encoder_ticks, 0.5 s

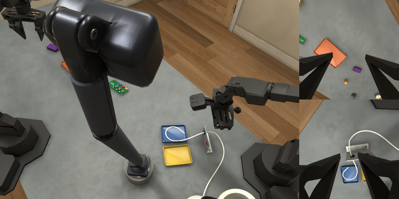R joints 61 -18 133 1 63 -35, 174 -256 102, 0 4 -100, -99 -10 -1, 35. L joints 1 -3 90 -2 95 -1, 396 471 246, -3 3 -100, 2 100 3, 66. Camera -301 -73 823, 61 7 -79, 12 -99 0
2743,1840,3563,2059,2765,1646,35,2057,2011,3069,2030,3131,2041,66

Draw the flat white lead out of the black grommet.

2761,1856,3582,2059,2730,1600,32,2057,2011,3069,2030,3131,2041,66
